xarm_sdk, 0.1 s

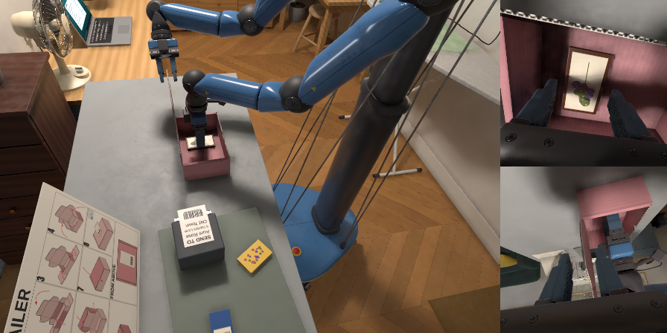R 576 -217 189, -5 74 -67, -100 -4 2, 33. L 494 -71 44, 0 0 -100, -4 100 0, 70. Base. Camera 533 745 833, -18 -62 -76, -98 20 7
right.set_servo_cartesian([575.6, -216.8, 189.2, 178.2, 47.8, -88.9])
right.set_gripper_position(299)
left.set_servo_cartesian([494.1, -71.1, 44.1, -179.8, 0.0, -177.6])
left.set_gripper_position(634)
base.move(0.0, 0.0, 0.0)

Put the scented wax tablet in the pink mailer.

right.set_servo_cartesian([575.1, -216.5, 189.6, 178.3, 47.8, -88.8])
left.set_servo_cartesian([492.5, -62.3, 91.4, -180.0, -0.2, -176.8])
base.move(0.0, -0.2, 0.0)
